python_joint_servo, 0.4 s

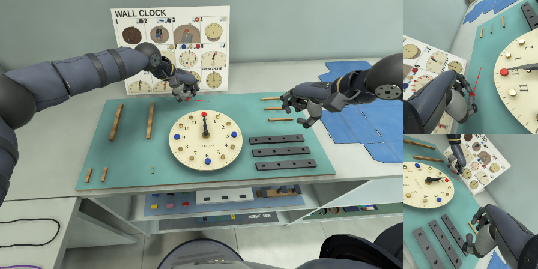R joints 125 89 -121 133 77 -59 27, 423 -303 139, 0 0 -100, 93 36 0, 14, tips 17 27 106, 17 67 108, 7 43 74, -10 41 66, -22 39 60. L joints 88 16 -100 68 101 -43 -15, 635 -25 51, 0 0 -100, -47 88 0, 2, tips 18 -34 106, 18 -57 109, 7 -43 64, -10 -41 57, -21 -40 52. Torso joints 675. Camera 123 -10 517, 59 -8 -80, -13 -99 0
right.servo_j([2.188, 1.559, -2.119, 2.322, 1.351, -1.021, 0.464])
right.gripper.move(0.014)
right.move_thumb(0.017, 0.027, 0.106)
right.move_index(0.017, 0.067, 0.108)
right.move_middle(0.007, 0.043, 0.074)
right.move_ring(-0.010, 0.041, 0.066)
right.move_little(-0.022, 0.039, 0.060)
left.servo_j([1.540, 0.283, -1.748, 1.181, 1.767, -0.757, -0.260])
left.gripper.move(0.002)
left.move_thumb(0.018, -0.034, 0.106)
left.move_index(0.018, -0.057, 0.109)
left.move_middle(0.007, -0.043, 0.064)
left.move_ring(-0.010, -0.041, 0.057)
left.move_little(-0.021, -0.040, 0.052)
torso.move(0.675)

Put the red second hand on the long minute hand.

right.servo_j([2.187, 1.557, -2.119, 2.322, 1.349, -1.021, 0.465])
right.move_thumb(0.017, 0.026, 0.106)
right.move_index(0.017, 0.067, 0.107)
right.move_ring(-0.010, 0.041, 0.065)
right.move_little(-0.021, 0.039, 0.059)
left.servo_j([1.681, 0.312, -1.898, 1.535, 1.232, -0.768, 0.792])
left.gripper.move(0.000)
left.move_thumb(0.019, -0.043, 0.101)
left.move_index(0.020, -0.045, 0.102)
left.move_middle(0.007, -0.045, 0.063)
left.move_ring(-0.010, -0.042, 0.056)
left.move_little(-0.021, -0.041, 0.052)
